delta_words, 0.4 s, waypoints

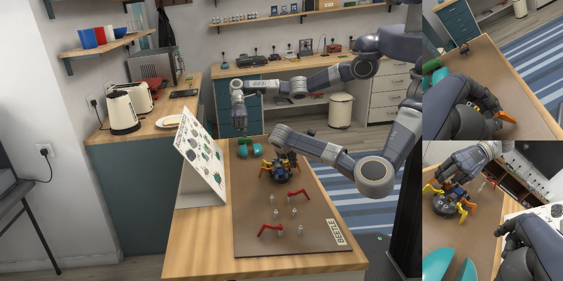R 89 539 1206, -1 97 -25, -3 -25 -97, 62, tips 15 -6 124, 15 99 125, 6 44 74, -10 40 66, -22 39 59. L 260 601 993, 27 96 7, -5 8 -100, 0, tips 15 -40 124, 23 -55 125, 6 -55 126, -11 -43 56, -22 -42 51. Base. Camera 1480, -5 42 91, 99 12 0

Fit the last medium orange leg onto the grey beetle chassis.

R near 1 open 1t500500500i500500500m500500499r500500500l500500499 L left 1 down 8 near 1t509453468i495526486m497525483r501501500l500500500 B500500500
